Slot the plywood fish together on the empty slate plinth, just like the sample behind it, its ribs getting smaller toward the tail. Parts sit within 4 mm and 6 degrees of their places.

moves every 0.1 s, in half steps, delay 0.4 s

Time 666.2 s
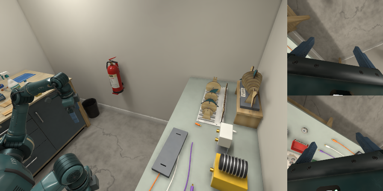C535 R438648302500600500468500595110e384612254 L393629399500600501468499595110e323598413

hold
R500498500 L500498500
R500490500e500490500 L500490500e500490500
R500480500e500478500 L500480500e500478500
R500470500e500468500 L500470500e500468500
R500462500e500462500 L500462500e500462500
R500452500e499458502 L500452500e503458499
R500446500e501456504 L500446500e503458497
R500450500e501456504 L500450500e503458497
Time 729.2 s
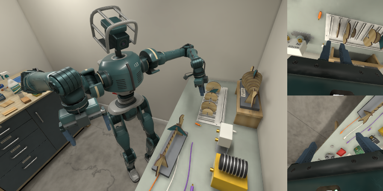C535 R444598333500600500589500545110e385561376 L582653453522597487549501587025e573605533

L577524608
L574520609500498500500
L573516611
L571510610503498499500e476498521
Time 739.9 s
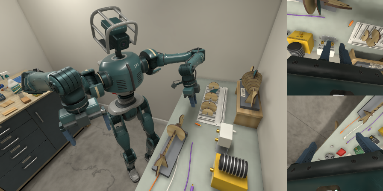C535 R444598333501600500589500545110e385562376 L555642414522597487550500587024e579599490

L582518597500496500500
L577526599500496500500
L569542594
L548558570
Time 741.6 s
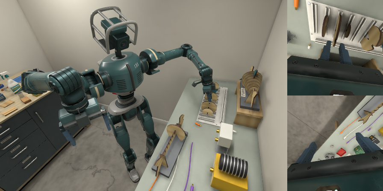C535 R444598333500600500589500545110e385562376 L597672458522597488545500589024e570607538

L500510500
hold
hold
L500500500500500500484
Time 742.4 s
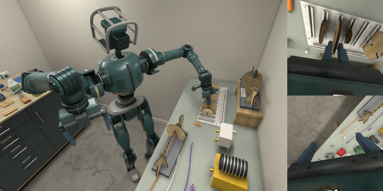C535 R444598333500600500589500545110e385562376 L596681458522597489545500589016e571608536

hold
L500486500
L499466497
L496432492
L488406481
L472396458
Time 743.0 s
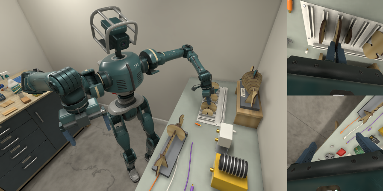C535 R444598333500600500589500545110e385562376 L596681458522597489545500589005e571608536

Re500500500 L454402433e527488442
L436426410
L426450398500502500500
L416474396500504500500
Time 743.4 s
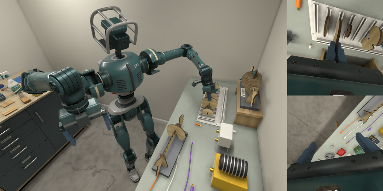C535 R444598333500600500589500545110e385562376 L595668456522597488545500589005e571606537

L411478399500504500500
L408466406500504500500e508480380
L408450412e499472383
L407438421497504501500e488464390
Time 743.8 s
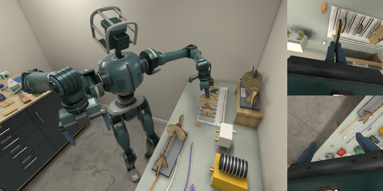C535 R444598333500600500589500545110e385562376 L583651439522597489546500589005e577604521

L404436424497504501500
L401448427500504500500
L394466427500504500500
L390496432500504500500
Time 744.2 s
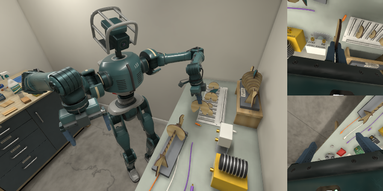C535 R444598333500600500589500545110e385562376 L564644419523597489548499588005e579601495

L397528443
L416568456e463520432
L443596469
L469606485
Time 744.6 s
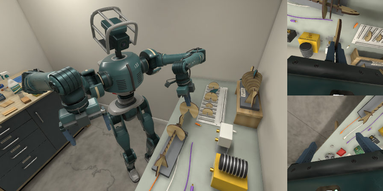C535 R444598333500600500589500545110e385562376 L542633403523597488551499586005e573594471

L487598495
L498572499
L500544500
L502520501
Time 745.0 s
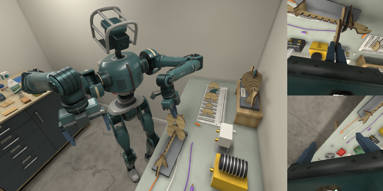C535 R444598333500600500589500545110e385562376 L524645393523597488551499586005e564598455

hold
hold
L500500500
hold
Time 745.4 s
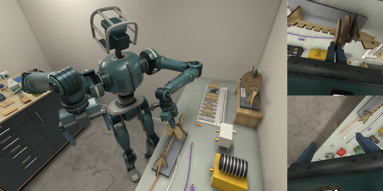C535 R444598333500600500589500545110e385562376 L522661393523597488551499586005e564606453

L500504500
L501508503
L501510503
L499510502
L500510500
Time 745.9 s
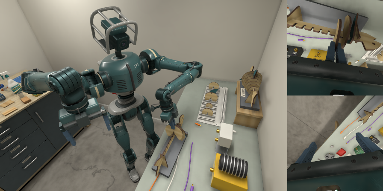C535 R444598333500600500589500545110e385562376 L523662393523597487551499586005e564607453

L500510500
L500510500
L500510500
L500510500
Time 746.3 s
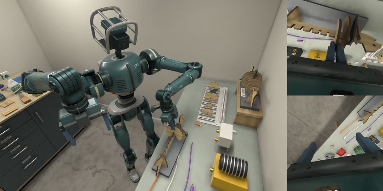C535 R444598333500600500589500545110e385562376 L523664393522597487551499586005e564608454

L500510500
L500510500
L500510500
L500510500e500500500
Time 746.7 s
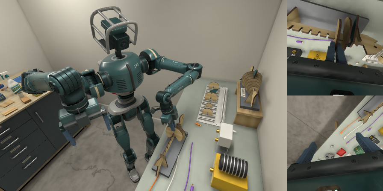C535 R444598333500600500589500545110e385562376 L523666393523597487551499586005e564609454

L500508500e500498500
L500508500
L500510500
hold
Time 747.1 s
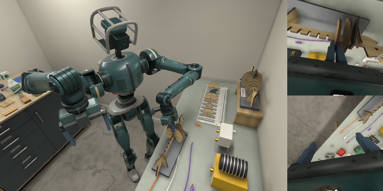C535 R444598333500600500589500545110e385562376 L523668393522597487551499586005e564610454

hold
L500502500500500500511
L500500500
hold
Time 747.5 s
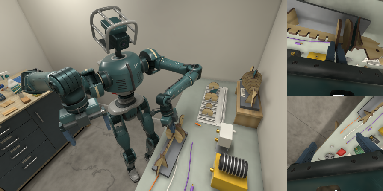C535 R444598333500600500589500545110e385562376 L523670393523597487551499586005e564610453

hold
hold
hold
L500486500
L502468501500500500508
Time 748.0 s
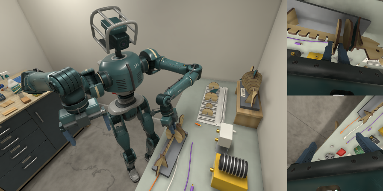C535 R444598333500600500589500545110e385562376 L523670393523597487551499586016e564610453

L505438504
L510416508
L533408522e521452531
L556412539e535452557
L579430558e547468584
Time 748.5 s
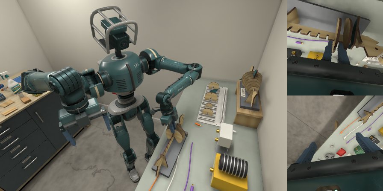C535 R444598333500600500589500545110e385562376 L523667393523597487551499586018e564609454

L592452569e546480599
L596468576
L599478581500498500500
L598488583500496500500
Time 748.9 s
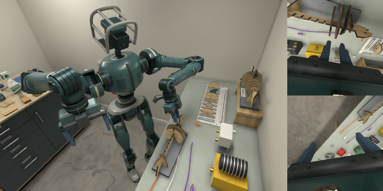C535 R444598332501600500589500545110e385562376 L528650396523597487551499586024e568599461

L595498586
L589518584502496501500
L583538582
L578554580
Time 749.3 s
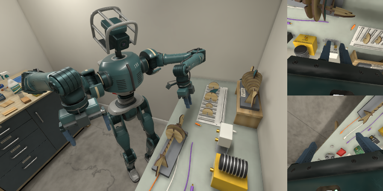C535 R444598333501600500589500545110e385562376 L550640413522597487551500586024e578598484

L575560582501496498500
L577546589
L577524593
L578510597500496500500
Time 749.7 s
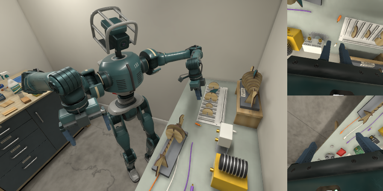C535 R444598333501600500589500545110e385562376 L569644431522597487549500587024e579602510

L577510601
L577514606
Re500500500 L573524606500498500500e451502567
L566538602e455504556
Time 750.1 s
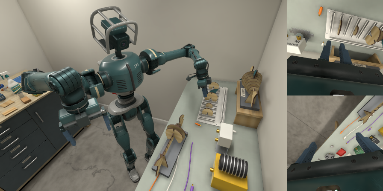C535 R444598333501600500589500545110e385562376 L586653450522597488548500588024e573605532

L559552593501498498500e463502544
L540564567e479498524
L523568542e492500510
L510556519
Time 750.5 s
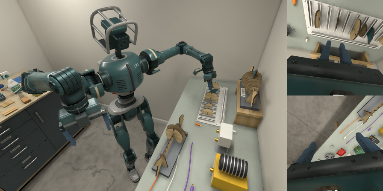C535 R444598333501600500589500545110e385562376 L602657472521597488546501589024e563605549

L504538506
L500518500
hold
hold
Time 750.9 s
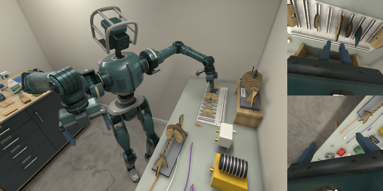C535 R444598333500600500589500545110e385562376 L611669486522597488545501589024e557605555

hold
L501508498
L501518498
L500530500
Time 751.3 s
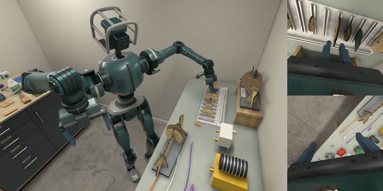C535 R444598333500600500589500545110e385562376 L611675487522597488545501589024e557605555

L500538500500502500491
L500532500
L501522498
hold
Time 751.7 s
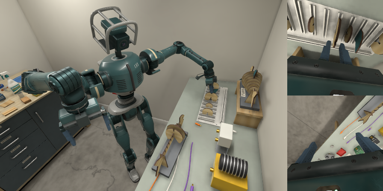C535 R444598333500600500589500545110e385562376 L611677487522597488545501589024e558605554

L500502500
hold
L500500500500500500483
hold
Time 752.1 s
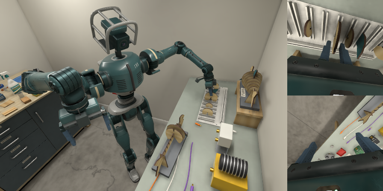C535 R444598333500600500589500545110e385562376 L611683487522597488546501589024e559605553

L500502500
hold
hold
hold
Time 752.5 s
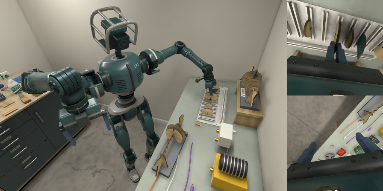C535 R444598333500600500589500545110e385562376 L611683487522597488546501589006e559605553

L500488500
L501470498
L498440489
L490418473
L479416446
L468428417
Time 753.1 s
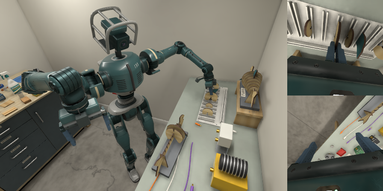C535 R444598333500600500589500545110e385562376 L611682487522597488546501589005e559605553

L458450396
L449468387
L441480384500502500500
L437484384
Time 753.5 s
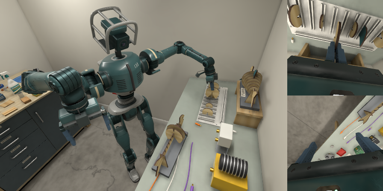C535 R444598333500600500589500545110e385562376 L608665479522597488546501589005e559604553

Re501500498 L435478390e541494408
L431466395500504500500
L428452403
L424446408499502502500
